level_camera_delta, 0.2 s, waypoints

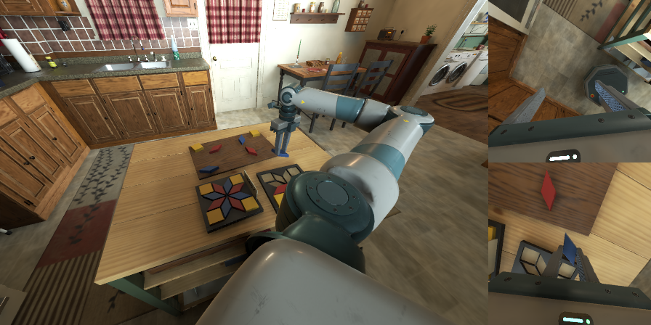R 174 463 621, 1 100 1, 82 -1 57, 33. L -506 281 -289, 0 100 0, 52 0 85, 128. Base. Head -59 41. Camera 539, 0 66 75, 100 0 0

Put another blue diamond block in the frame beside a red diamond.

R528500430499476500491 L500500500500500500500
